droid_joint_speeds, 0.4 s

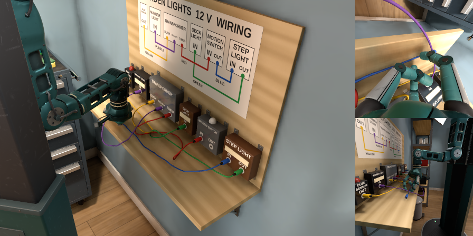R joints 27 -5 101 0 -96 -50, 407 -84 14, 59 26 -77, 70 30 64, 35, tips 0 30 107, 20 12 153, -20 12 152. Torso joints 831. Base. Camera -538 -442 690, 82 11 -56, 15 -99 3

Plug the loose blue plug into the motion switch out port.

[-0.06, 0.02, -0.03, 0.00, 0.02, 0.06, 0.77, 0.000, 0.000, 0.000, 0.000, 0.000, 0.000, 0.000, 0.000, 0.000, 0.000, 0.000, 0.000, 0.000]
